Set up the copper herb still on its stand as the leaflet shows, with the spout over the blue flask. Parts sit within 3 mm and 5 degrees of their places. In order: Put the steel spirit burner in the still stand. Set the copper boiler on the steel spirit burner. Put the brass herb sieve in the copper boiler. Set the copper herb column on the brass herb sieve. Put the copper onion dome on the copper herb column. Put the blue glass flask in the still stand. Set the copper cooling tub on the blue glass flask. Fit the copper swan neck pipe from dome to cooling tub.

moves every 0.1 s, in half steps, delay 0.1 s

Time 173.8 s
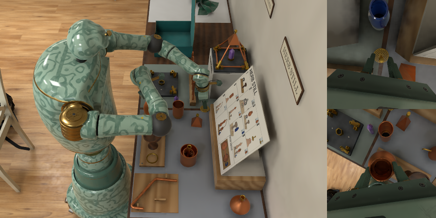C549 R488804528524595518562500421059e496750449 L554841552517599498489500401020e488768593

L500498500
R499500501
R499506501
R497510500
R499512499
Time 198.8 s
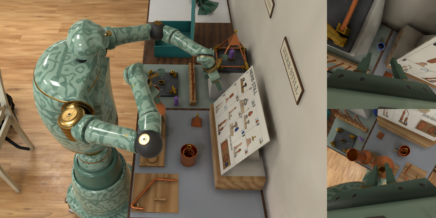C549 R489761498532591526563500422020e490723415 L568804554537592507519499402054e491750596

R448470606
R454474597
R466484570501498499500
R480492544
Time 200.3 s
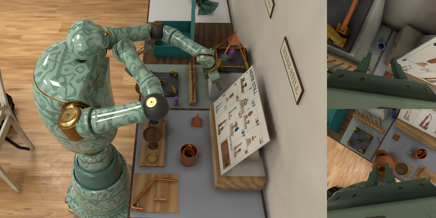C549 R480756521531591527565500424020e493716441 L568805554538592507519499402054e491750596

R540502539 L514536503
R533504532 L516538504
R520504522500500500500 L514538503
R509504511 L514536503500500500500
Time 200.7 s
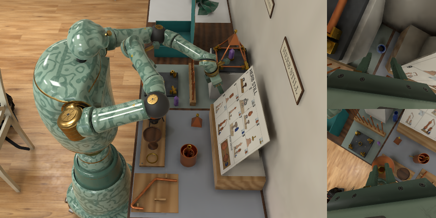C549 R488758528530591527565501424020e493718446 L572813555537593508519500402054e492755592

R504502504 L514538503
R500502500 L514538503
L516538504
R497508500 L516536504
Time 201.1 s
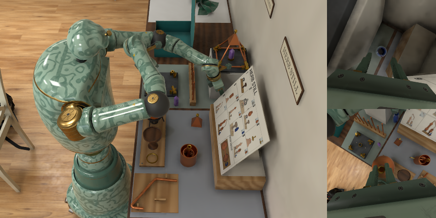C549 R489758529530591527565501424020e493718446 L574821556537593508519500402054e493758588

R497514500 L514536503
R499520499 L514536503
R499518499 L514534503
R499514499 L511530503
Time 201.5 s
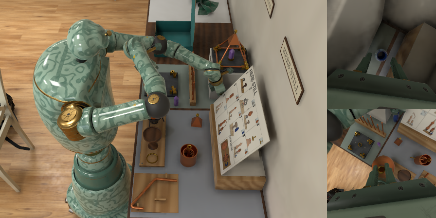C549 R488761529530591527565501424020e494720446 L578829556537593507519500402054e493762582

L508522500
R499504501 L506510500
hold
R500504500 L500500500
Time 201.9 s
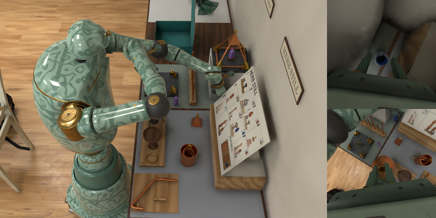C549 R488763529531591527565501424020e494721446 L580834557537593507519500402054e494765577

L500500500500500500471
hold
hold
hold
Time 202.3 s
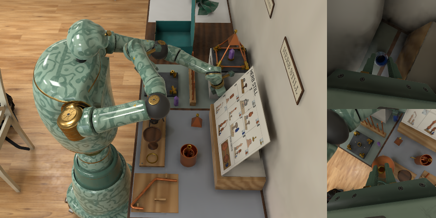C549 R488763529531591527565501424020e494721446 L580834557537593507519500402032e494765577

hold
hold
L500500500500500500490
R500498500500500500500
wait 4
R500500500500500500519 L493488499
R500498500 L489472497
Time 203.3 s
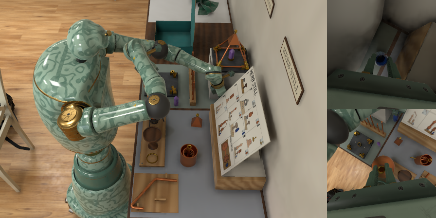C549 R489763529531591527565501424020e494721446 L580834557537593507519500402031e494764578

R497488500 L482452496
R497472500 L474440495
R499440499 L472434495
R500412500 L472432495
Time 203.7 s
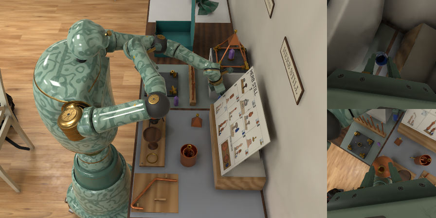C549 R489760529531591527565501424039e493719446 L576825556537592507519500402031e493761585

R500398500 L472432495
R500398500 L472432495
R500424500 L470436493
R500452500 L466440492
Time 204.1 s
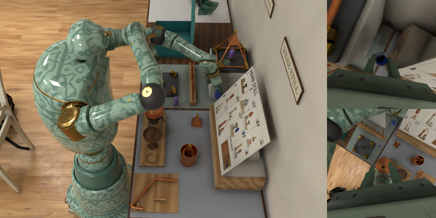C549 R489741529530591527566501425039e489707446 L571812555537592507519500402031e492753593

R499478499 L447448485500502500500
R499492499 L425452477500506500500
L405450472501510501500
L396448469500512503500
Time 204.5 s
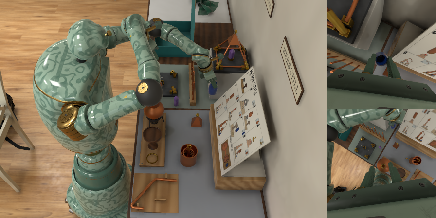C549 R489734529530591527566501425039e487703446 L558799551538592506516500401031e488746603

L400450468500510503500
L412456471500508503500
L436470477
L459482485
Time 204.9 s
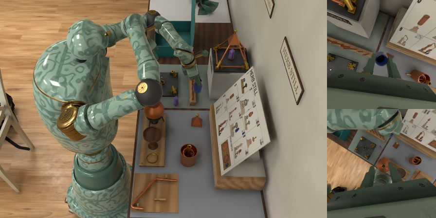C549 R489734529530591527566501425039e487703446 L539789545538592504509501400031e485741608

L480492492
hold
L499498499
hold
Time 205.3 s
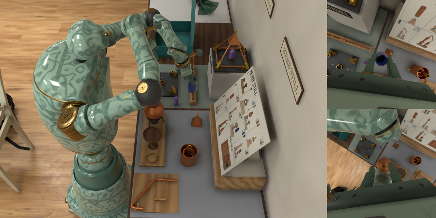C549 R489734529530591527566501425039e487703446 L535788544537593504509501400031e485740608

hold
B499503494
B498508484
B498514471
B497519460
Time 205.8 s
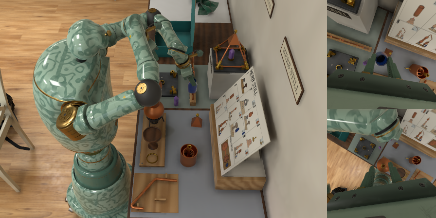C549 R489734528531591527564501423039e486703446 L535788543537593503507501400031e487740608

B496524449
B495528440
B495532433
B495535427
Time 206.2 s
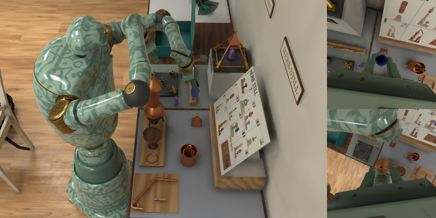C549 R491734526535591521551501414039e472703445 L539788532537593497491501400031e504740603

B495538422
B495539420
B494539419
B494538420
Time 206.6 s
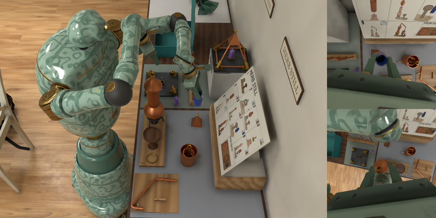C549 R493734522539591513530501405039e456703447 L541788517536593489468501405031e523740594

B495536424
B495534429
B495531434
B496527443
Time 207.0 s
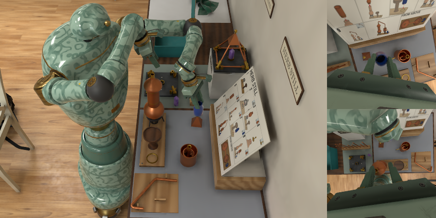C549 R493734518541591505511501401039e444703451 L540788504533593482450501413031e536740585

B496523452
B497518463
B498512475
B499506487
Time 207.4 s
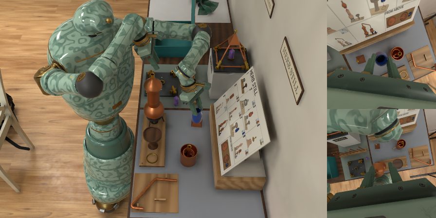C549 R493734516541591499496501400039e435703456 L537788495530593478439501421031e545740575

hold
hold
hold
hold
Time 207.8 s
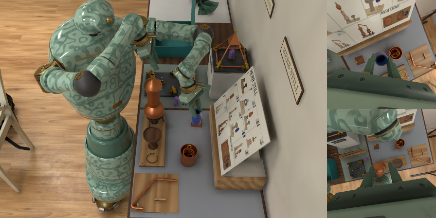C549 R493734515541591498494501400039e434703457 L537788493529593477437501423031e546740574

R499498501 L499500499
R499488501 L488500489500502500500
R500476500 L475502474500506500500
R500454500 L455512449500518500500
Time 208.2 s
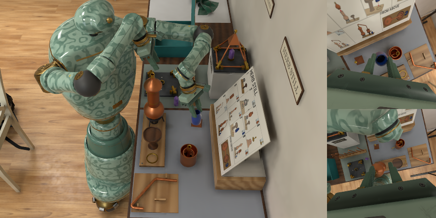C549 R493733515541591498494501400039e434703457 L536788492529593477436501423031e546740573

R500432500 L438524426500534500500
R499412499 L419538417499544499500
R499402499 L409552421497550500500
R499404501 L401566433499554501500
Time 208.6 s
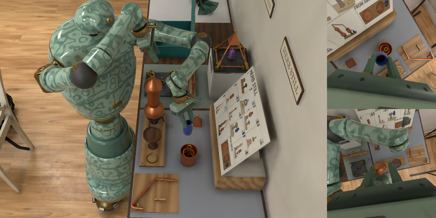C549 R493720515541591498494501400039e431695461 L524793479524593471422501438031e542743560

R500420503 L399576450499556501500
R501444501 L395582468497556500500
R500464500 L394584486497554500500
R500484500 L397580503499542501500
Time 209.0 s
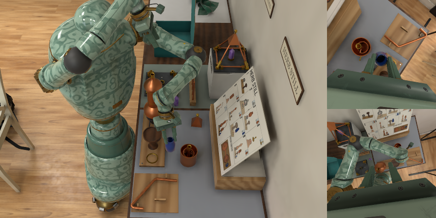C549 R493704515541591499494501400039e427686468 L503808468511593464404500472031e536753549

L410570513499528501500
R499500501 L437552514500514500500
L465530511500506500500
L483514506
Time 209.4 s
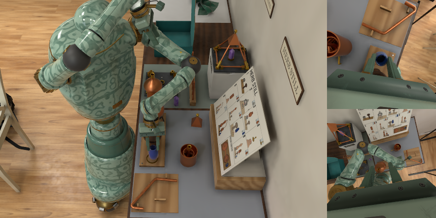C549 R493702515541591499494501400039e426685469 L485823469502592462400500494031e531763545

L493506502
L497502500
hold
hold
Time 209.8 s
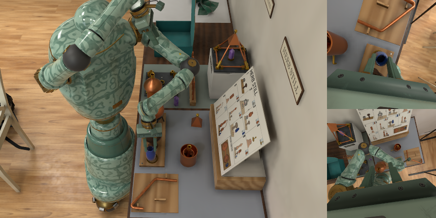C549 R493702515541591499494501400039e426685469 L483825470502592462400500495031e530764544

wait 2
L506502503
L510506504500500503500
L509510503
L504510501
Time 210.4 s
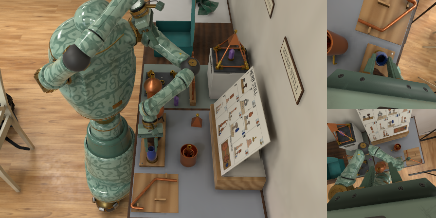C549 R493702515541591499494501400039e426685469 L484826470501592462400498495031e530765546

L500508500
hold
hold
L499502501
L499508501
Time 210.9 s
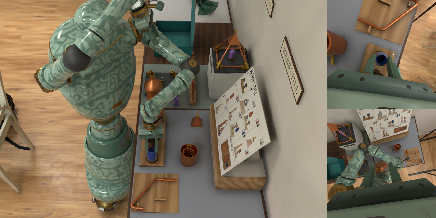C549 R493702515541591499494501400039e426685469 L485828470500592462400498495031e530766546

L499514501
L500512500
L500506500
hold
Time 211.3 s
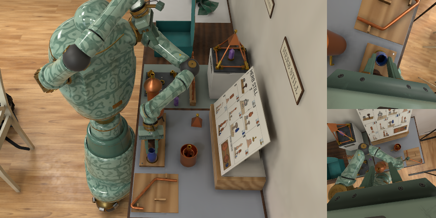C549 R493702515541591498494501400039e426685469 L485830470500592461400498495031e530767546

hold
L500500500
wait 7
L500500500500500500510
L500500500500500500509
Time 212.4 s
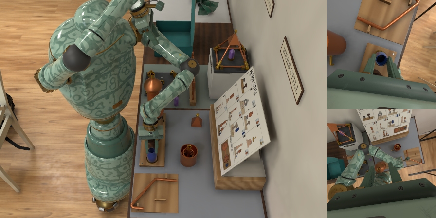C549 R493702515541591499494501400039e426685469 L485830470500592462400498495032e530767546

hold
L499498501
L499496501
L499486501
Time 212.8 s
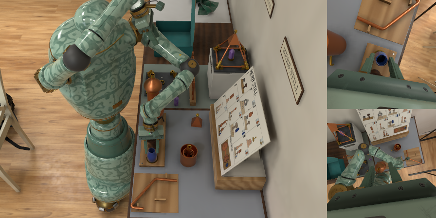C549 R493702515541591499494501400039e426685469 L485830470500592462400498495040e530767546

L500474500
L500450500
L506434500501504499500
L527436501506518497500
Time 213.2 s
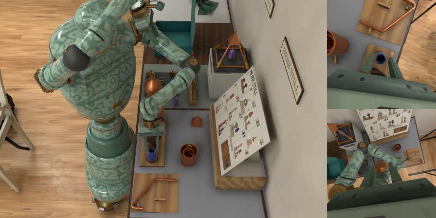C549 R493702515541591499494501400039e426685469 L485822470500592462400498495040e531764546

L551450502510534496540
L569466503514548494540
L576478504517556491540
L579484504517560491530
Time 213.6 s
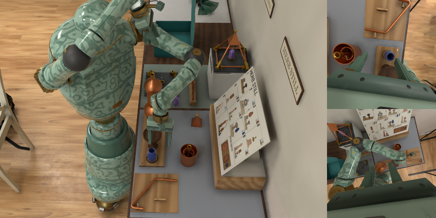C549 R493702515541591499494501400039e426685469 L496813470495595469402501522085e536754548

L579488504517560491500
L584492505518560493500
L585494507517558491500
L585496507514552491500
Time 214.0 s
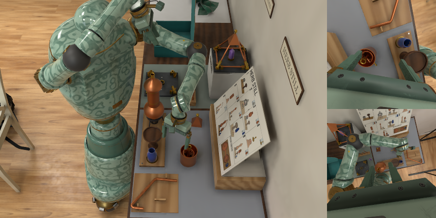C549 R493702515541591499494501400039e426685469 L513811471490598485420501561106e537746549

L579500504513542493500
L558504503507524496500
L535506501
L517508503
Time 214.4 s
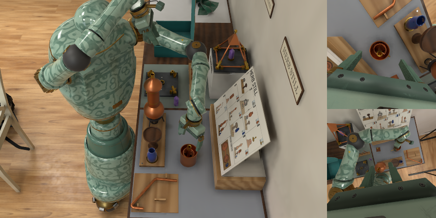C549 R493702515541591499494501400039e426685469 L528811472491599493438499578106e536742546

L506504500
L500502500
hold
hold
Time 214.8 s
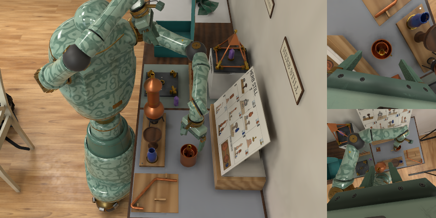C549 R493702515541591499494501400039e426685469 L529813472491599493438500578106e536743547

L500502500
L499514499
L497530497
L494558494
L491580495500502500500
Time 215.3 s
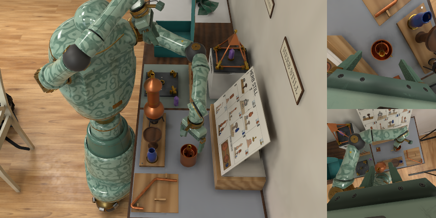C549 R493702515541591499494501400039e426685469 L529816472491599493438500578106e535745546

L491580495
L493564496
L496544499
L497530500
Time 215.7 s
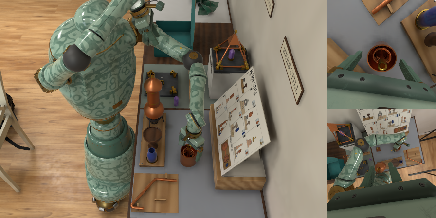C549 R493702515541591499494501400039e426685469 L527832470491599494438499579106e532755543

L500514500
hold
hold
L500498500500500500460
